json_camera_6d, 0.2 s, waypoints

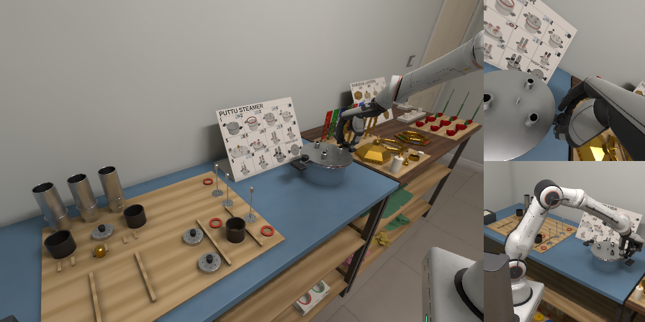R 456 -81 1028, -2 86 50, -37 -48 80, 36, tips 21 38 176, 33 95 178, 10 95 178, -14 57 93, -30 55 85. Base. Camera 571, 2 -86 -50
{"arm": {"position": [0.456, -0.081, 1.028], "rotation": [-0.930, 0.167, -0.329, -0.368, -0.477, 0.798], "gripper": 0.036, "thumb": [0.021, 0.038, 0.176], "index": [0.033, 0.095, 0.178], "middle": [0.010, 0.095, 0.178], "ring": [-0.014, 0.057, 0.093], "little": [-0.030, 0.055, 0.085]}, "base": [0.000, 0.000, 0.000]}

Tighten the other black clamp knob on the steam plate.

{"arm": {"position": [0.458, -0.081, 1.027], "rotation": [-0.894, 0.208, -0.397, -0.448, -0.460, 0.767], "gripper": 0.036, "thumb": [0.022, 0.038, 0.176], "index": [0.033, 0.096, 0.178], "middle": [0.010, 0.095, 0.178], "ring": [-0.014, 0.057, 0.093], "little": [-0.030, 0.055, 0.085]}, "base": [0.000, 0.000, 0.000]}
